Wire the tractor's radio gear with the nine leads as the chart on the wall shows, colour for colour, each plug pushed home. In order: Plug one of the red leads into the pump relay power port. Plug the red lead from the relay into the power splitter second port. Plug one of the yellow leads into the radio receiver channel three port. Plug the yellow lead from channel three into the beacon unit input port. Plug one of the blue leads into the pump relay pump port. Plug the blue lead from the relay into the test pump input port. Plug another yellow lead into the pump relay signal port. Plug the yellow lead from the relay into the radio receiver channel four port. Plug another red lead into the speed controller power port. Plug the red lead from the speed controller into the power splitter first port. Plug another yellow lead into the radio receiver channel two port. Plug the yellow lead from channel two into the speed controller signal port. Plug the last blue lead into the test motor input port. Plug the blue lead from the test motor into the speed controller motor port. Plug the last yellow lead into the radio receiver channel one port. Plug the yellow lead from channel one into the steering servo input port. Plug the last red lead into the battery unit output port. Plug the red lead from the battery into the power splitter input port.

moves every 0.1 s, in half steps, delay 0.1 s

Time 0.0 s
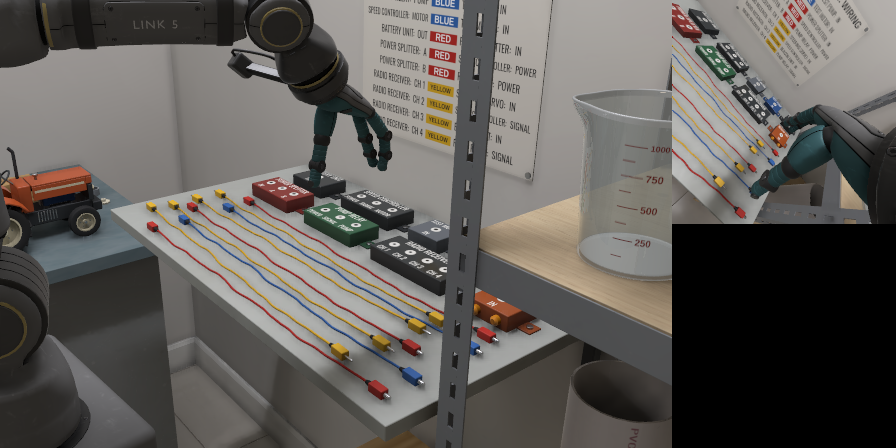C522 R502563450500600500573500568081t513490603i518589604m503590605e409522413

hold
B503504498
B509514493
R501500504 B518527488
B525538483
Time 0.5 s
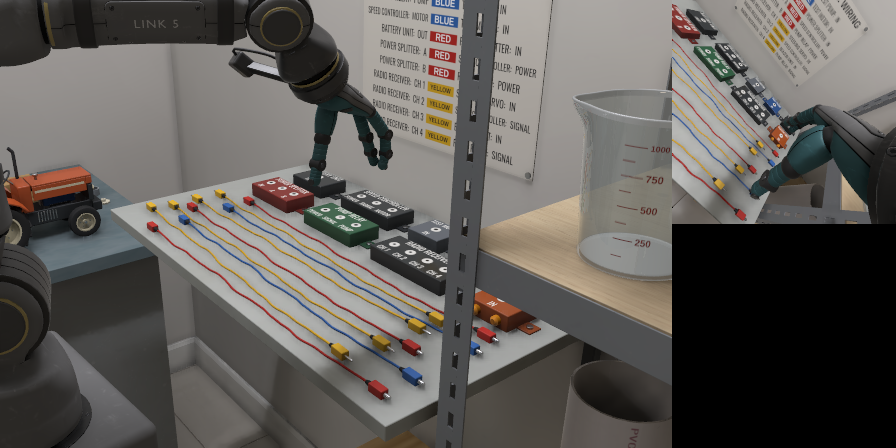C522 R502563454500600500574500567081t513490603i518589604m503590605e408522420

B530545479
B531546478
B528542480
B522534484
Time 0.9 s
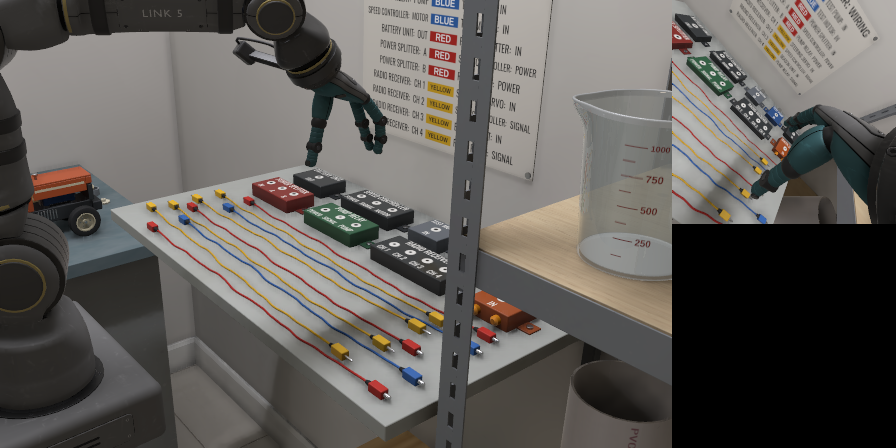C522 R501563472500600500578500562081t513490603i518589604m503590605e405522442

B515523490
hold
hold
hold
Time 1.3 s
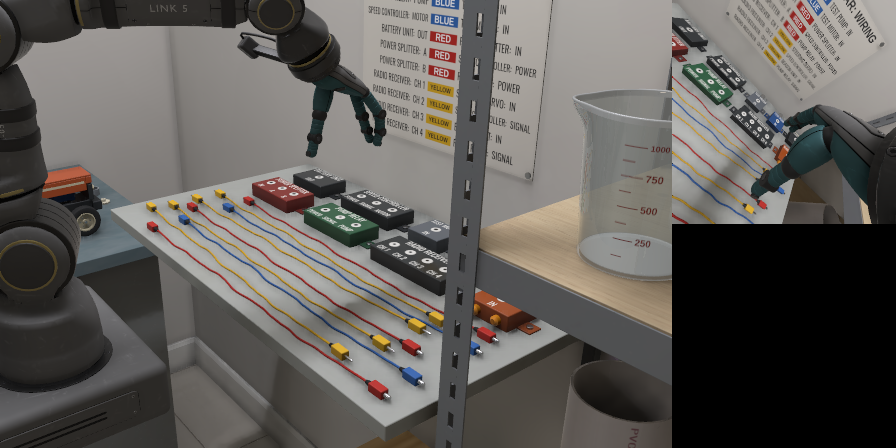C522 R501563476500600500580500561081t513490603i518589604m503590605e405522449

hold
hold
hold
hold
R502504499
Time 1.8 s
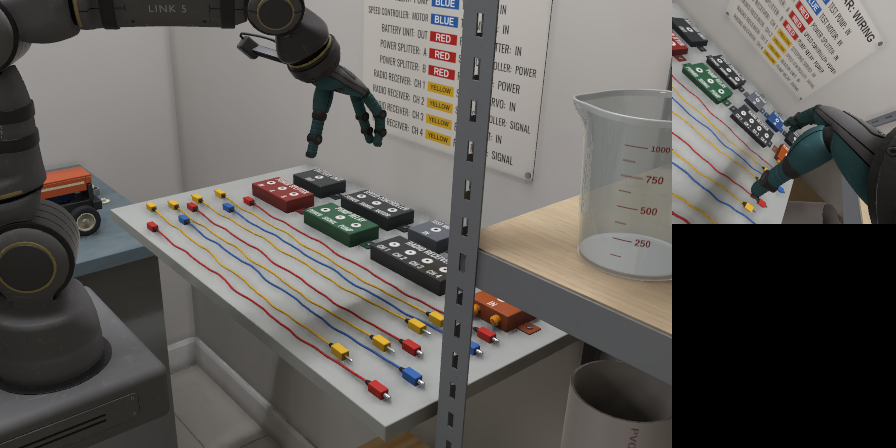C522 R501563476500600500579500561081t513490603i518589604m503590605e405522448

R503512501e500512500
R503526501e500526500
R501540502e500542500
R500552500e500550500
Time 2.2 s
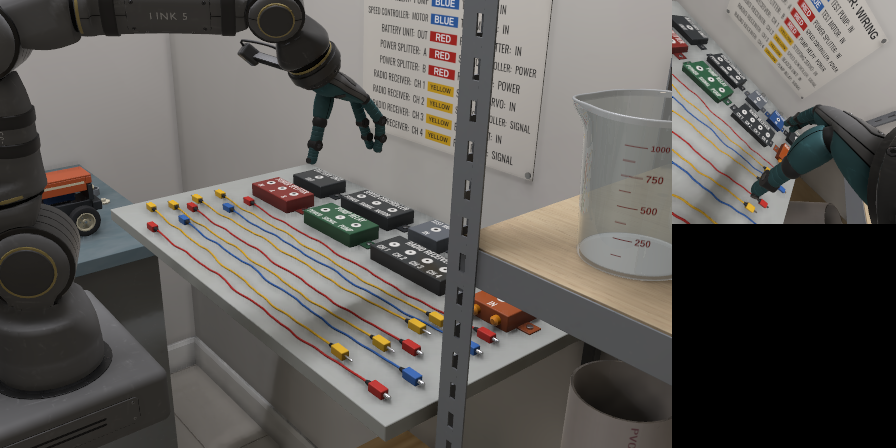C522 R501567476500600500579500561081t513490603i518589604m503590605e405526448

R500562500e497554499
R502564499e500554500
R502560499e500554500
R503554501e500554500
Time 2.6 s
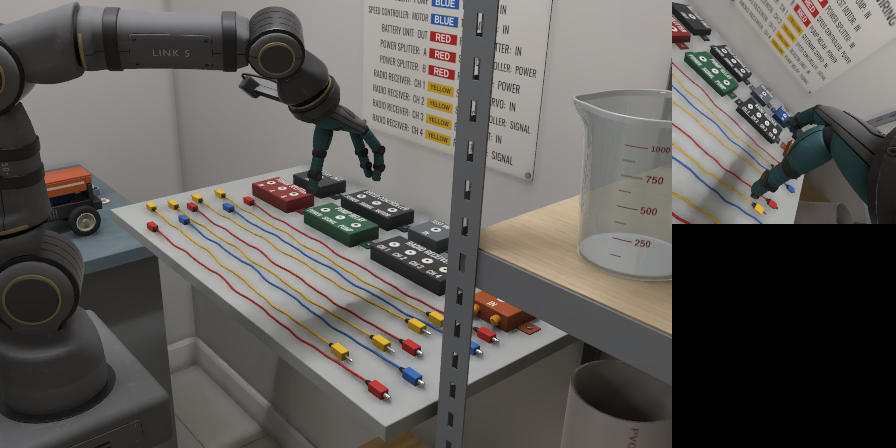C522 R501577476500600500579500561081t513490603i518589604m503590605e404535448

R501552502e500554500
R501552502e500554500
R502552499e500554500
R502552499e500554500
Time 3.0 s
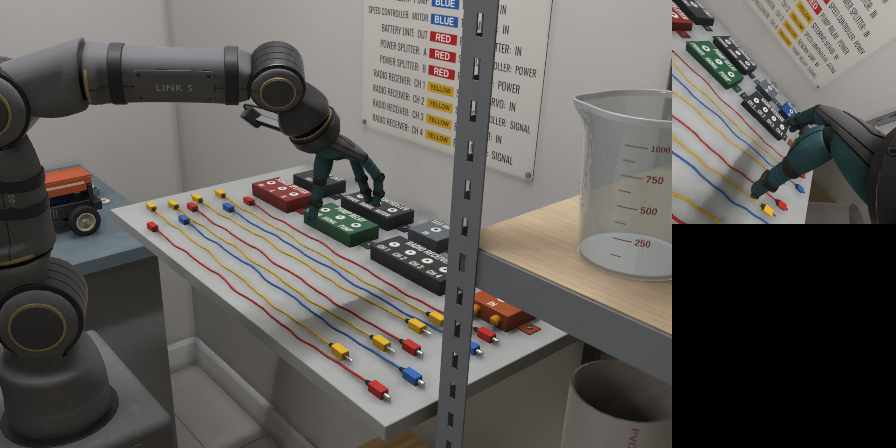C522 R501587476500600500579500561081t513490603i518589604m503590605e404545448

R502554499e500554500
R501552502e500554500
R501554502e500554500
R503554501e500554500
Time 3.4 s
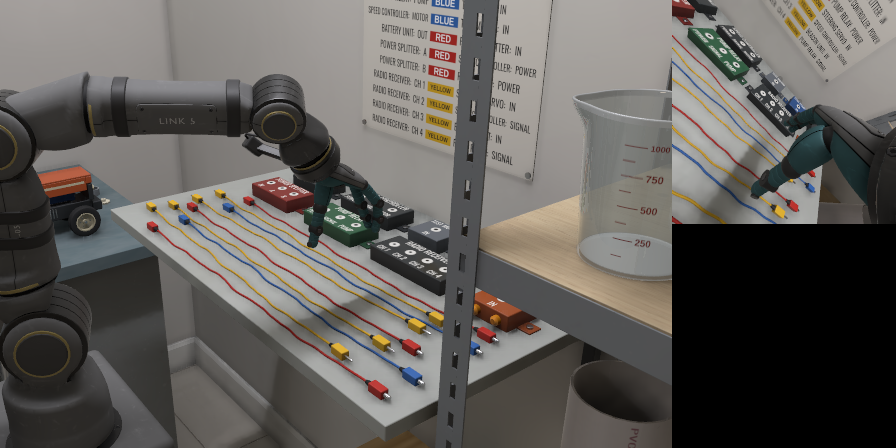C522 R501596476500600500579500561081t513490603i518589604m503590605e404554448

R502552499e500554500
R502548499e500554500
R500540500e500552500
R500528500e500538500
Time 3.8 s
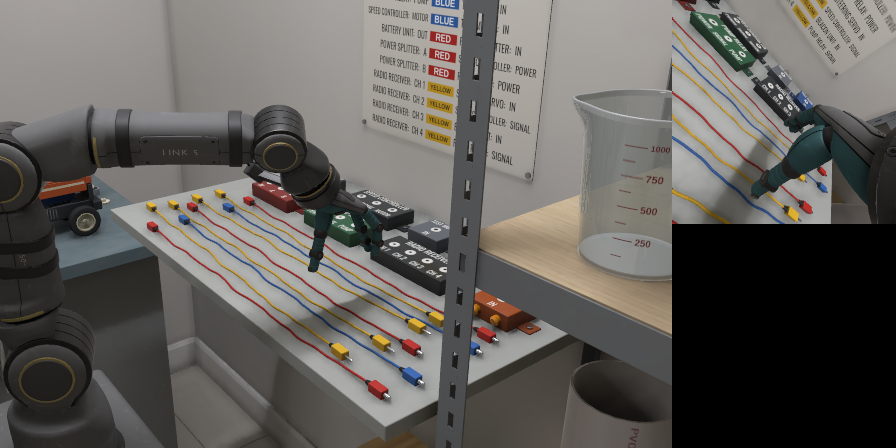C522 R501604476500600500579500561081t513490603i518589604m503590605e405563448

hold
hold
hold
hold
Rm500498500
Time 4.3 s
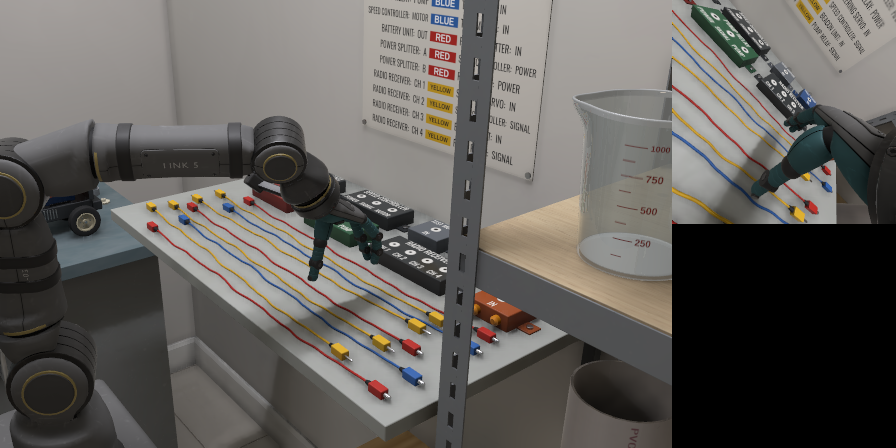C522 R501606476500600500579500561081t513490603i518589604m503590605e404566448

Ri498500500m500483498
Ri496500500m500460486
Ri496500500m501452466
Ri497500500m502465461
Rm502485471
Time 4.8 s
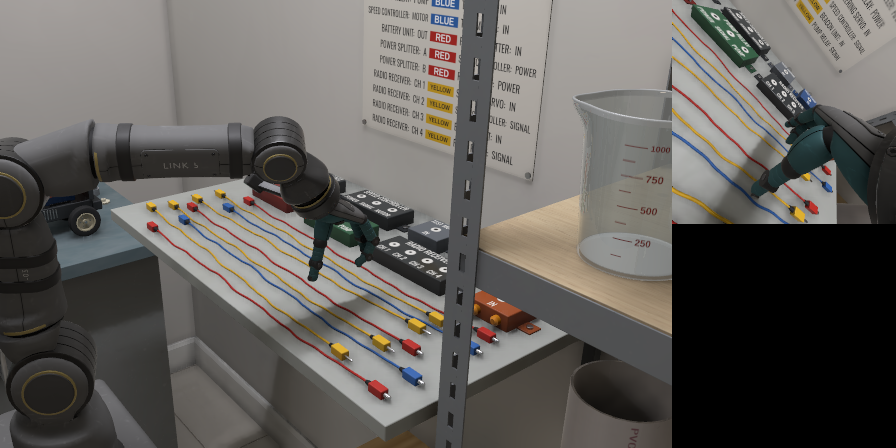C522 R501606476500600500579500561064t513490603i514589604m504544584e404566448

hold
Rm500499495
Rt500501500i500499500m500500498
R503492501t500506501i500494501
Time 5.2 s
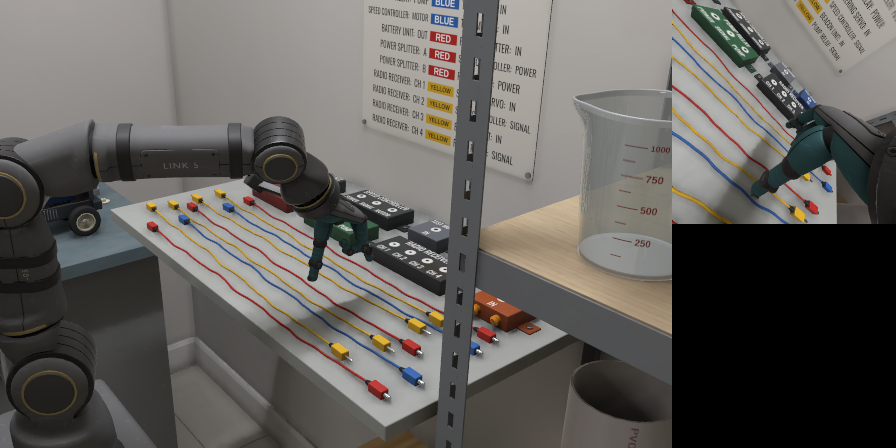C522 R501606476500600500579500561060t513490603i513588604m505536563e404566448

R501482502t500512501i500489501
R502470511503500501500t500515501i500485501
R501462523507502503500t500513500i500486500
R500468548513504506500t500512500i500487500
